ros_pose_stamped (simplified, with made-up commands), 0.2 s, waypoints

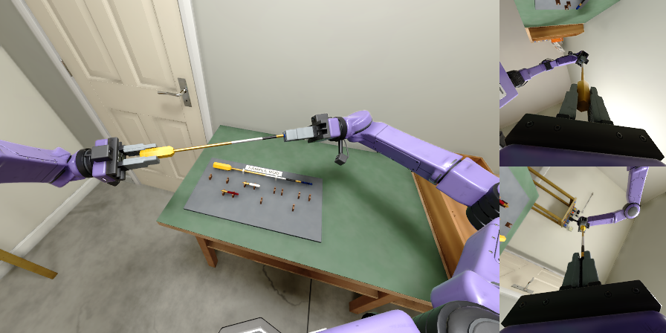R 530 -211 297, 0 100 0, -67 0 74, 8. L 532 143 296, 1 -100 0, 94 1 35, 22. Base. Head -12 47. Camera 128 -17 639, 67 -14 -73, -21 -98 0
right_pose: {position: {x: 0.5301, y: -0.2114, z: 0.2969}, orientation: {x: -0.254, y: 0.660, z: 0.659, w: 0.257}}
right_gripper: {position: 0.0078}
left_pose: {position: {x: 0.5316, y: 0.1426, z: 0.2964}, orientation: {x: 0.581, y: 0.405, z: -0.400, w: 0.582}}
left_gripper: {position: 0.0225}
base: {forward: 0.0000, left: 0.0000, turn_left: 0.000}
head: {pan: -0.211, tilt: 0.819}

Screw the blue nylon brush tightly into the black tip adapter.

right_pose: {position: {x: 0.5305, y: -0.2106, z: 0.2967}, orientation: {x: -0.033, y: 0.706, z: 0.707, w: 0.036}}
right_gripper: {position: 0.0000}
left_pose: {position: {x: 0.5315, y: 0.1419, z: 0.2975}, orientation: {x: 0.677, y: 0.191, z: -0.189, w: 0.685}}
left_gripper: {position: 0.0004}
base: {forward: -0.0001, left: 0.0000, turn_left: 0.000}
